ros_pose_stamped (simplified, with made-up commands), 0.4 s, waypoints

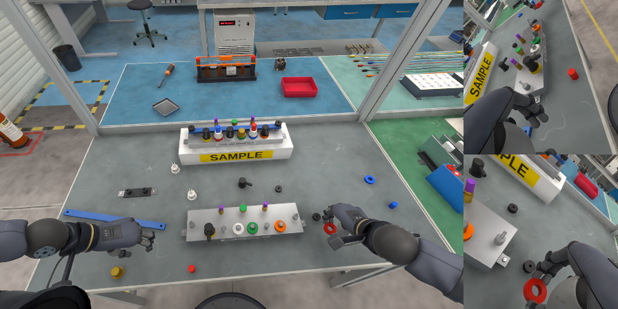R 391 -249 67, 0 0 -100, 98 20 0, 27, tips 15 25 124, 24 67 126, 6 67 125, -10 41 57, -22 41 52. L 252 287 77, 0 -2 -100, -53 85 -2, 36, tips 15 -21 124, 24 -72 125, 7 -72 125, -10 -40 66, -21 -39 59. Base. Camera 125 11 694, 62 8 -78, 14 -99 0
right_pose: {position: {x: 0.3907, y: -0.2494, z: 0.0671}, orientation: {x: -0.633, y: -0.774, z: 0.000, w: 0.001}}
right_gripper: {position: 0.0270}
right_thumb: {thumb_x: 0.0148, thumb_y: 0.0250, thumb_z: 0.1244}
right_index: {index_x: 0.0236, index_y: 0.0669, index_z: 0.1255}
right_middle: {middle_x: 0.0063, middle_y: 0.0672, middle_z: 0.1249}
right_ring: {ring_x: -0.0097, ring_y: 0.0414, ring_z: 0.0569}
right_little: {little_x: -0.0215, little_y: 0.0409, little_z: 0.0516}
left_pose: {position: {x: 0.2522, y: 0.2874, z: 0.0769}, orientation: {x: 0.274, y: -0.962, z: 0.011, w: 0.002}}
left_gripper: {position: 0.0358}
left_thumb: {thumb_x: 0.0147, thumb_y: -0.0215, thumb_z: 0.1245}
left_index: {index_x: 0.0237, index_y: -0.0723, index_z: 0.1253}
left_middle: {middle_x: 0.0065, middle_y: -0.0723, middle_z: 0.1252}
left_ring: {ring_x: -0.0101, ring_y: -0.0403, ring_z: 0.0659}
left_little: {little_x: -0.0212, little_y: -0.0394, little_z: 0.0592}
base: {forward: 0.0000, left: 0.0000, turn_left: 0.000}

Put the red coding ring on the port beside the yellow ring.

right_pose: {position: {x: 0.3880, y: -0.2291, z: 0.0688}, orientation: {x: -0.620, y: -0.784, z: 0.000, w: 0.000}}
right_gripper: {position: 0.0119}
right_thumb: {thumb_x: 0.0167, thumb_y: 0.0434, thumb_z: 0.1196}
right_index: {index_x: 0.0221, index_y: 0.0566, index_z: 0.1226}
right_middle: {middle_x: 0.0062, middle_y: 0.0593, middle_z: 0.1221}
right_ring: {ring_x: -0.0107, ring_y: 0.0428, ring_z: 0.0555}
right_little: {little_x: -0.0214, little_y: 0.0416, little_z: 0.0509}
left_pose: {position: {x: 0.2391, y: 0.3050, z: 0.0744}, orientation: {x: 0.251, y: -0.968, z: 0.006, w: 0.001}}
left_gripper: {position: 0.0361}
left_thumb: {thumb_x: 0.0148, thumb_y: -0.0216, thumb_z: 0.1245}
left_index: {index_x: 0.0235, index_y: -0.0730, index_z: 0.1256}
left_middle: {middle_x: 0.0068, middle_y: -0.0731, middle_z: 0.1245}
left_ring: {ring_x: -0.0102, ring_y: -0.0402, ring_z: 0.0658}
left_little: {little_x: -0.0214, little_y: -0.0395, little_z: 0.0585}
